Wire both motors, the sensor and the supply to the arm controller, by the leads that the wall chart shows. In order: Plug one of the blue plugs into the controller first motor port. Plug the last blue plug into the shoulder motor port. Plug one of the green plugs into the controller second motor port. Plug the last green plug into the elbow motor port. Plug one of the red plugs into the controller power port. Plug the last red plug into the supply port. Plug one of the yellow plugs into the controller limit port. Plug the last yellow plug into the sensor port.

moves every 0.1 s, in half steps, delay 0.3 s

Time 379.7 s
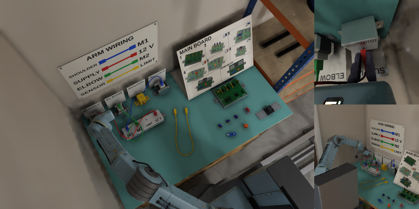C568 R423810356469580552413498451012e488740272

hold
R502504499
R502498499
R502496499
hold
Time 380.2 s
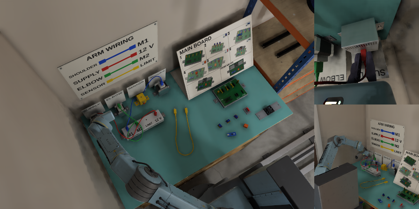C568 R423811356469580551413499451012e487740272

hold
R500496500500500500510
R499496498500500500511
hold
hold
hold
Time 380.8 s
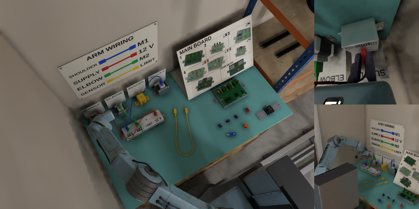C568 R423811356470581551413499451015e487740272

R502498499
R505486492499500498500
R509470483496500498500
R516446472486500492500
R522426466475500485500
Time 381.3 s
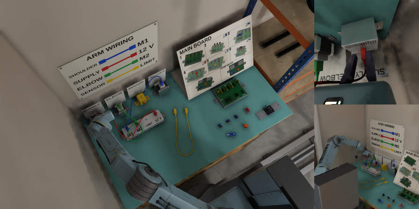C568 R424809355470581550413499451023e488739271

R524428469468502482500
R522442475465504481500
R520450479465506481509
R534454482467522487500
R552462485470546497500
